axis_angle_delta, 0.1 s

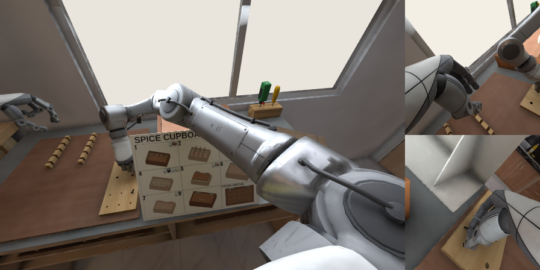R 634 -2 36, 5 -1 -100, -99 14 -5, 0, tips 18 42 123, 19 60 124, 7 48 70, -11 45 62. L 763 195 261, 0 -29 -96, -66 71 -22, 24, tips 15 -30 134, 26 -70 135, 6 -70 136, -11 -44 71. Base. Head -30 41. Camera 130 -40 589, 65 -38 -66, -50 -87 0

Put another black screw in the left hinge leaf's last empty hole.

right position: 0.0 -0.1 0.4; thumb: 0.0 0.6 -0.2; index: 0.1 -0.4 -0.2; middle: 0.0 0.0 0.0; ring: 0.0 -0.1 0.1
left position: 0.0 0.0 0.0; gripper: 2.4; thumb: 0.0 0.0 0.0; ring: 0.0 0.0 0.0
base: 0.0 0.0 0.0
